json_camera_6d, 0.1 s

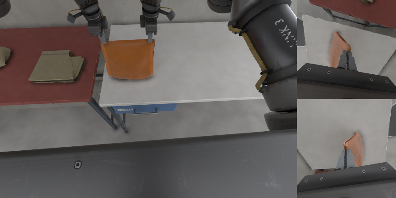R 8 -303 617, -1 34 94, 5 94 -34, 4. L -223 -292 611, -1 34 94, -5 -94 34, 4. Base. Camera 1443, 0 -47 -88
{"right": {"position": [0.008, -0.303, 0.617], "rotation": [0.999, -0.045, 0.030, 0.052, 0.939, -0.340], "gripper": 0.004}, "left": {"position": [-0.223, -0.292, 0.611], "rotation": [-0.999, 0.044, -0.023, -0.049, -0.939, 0.339], "gripper": 0.004}, "base": [0.000, 0.000, 0.000]}

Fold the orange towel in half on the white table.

{"right": {"position": [0.008, -0.304, 0.619], "rotation": [0.999, -0.046, 0.029, 0.053, 0.939, -0.339], "gripper": 0.000}, "left": {"position": [-0.224, -0.294, 0.614], "rotation": [-0.999, 0.043, -0.024, -0.048, -0.940, 0.338], "gripper": 0.000}, "base": [0.002, 0.000, 0.000]}
